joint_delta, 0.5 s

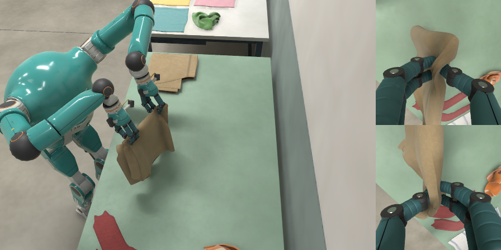R joints 129 54 -72 101 -84 95 -104, 515 -63 1083, 31 1 -95, 95 -1 31, 2, tips 0 -12 145, 12 7 146, -12 6 147. L joints 154 62 -108 105 -69 73 68, 514 110 1079, 31 0 -95, 95 1 31, 3, tips 0 9 144, 12 -10 147, -12 -13 146. Torso joints 410. Base. Camera 1157 -623 2099, -37 54 -75, 84 54 -3

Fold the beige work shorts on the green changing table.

R523505503617534496619498t500529483i500479489m500475486 L486575568642475536591497t500474483i500523488m500520491
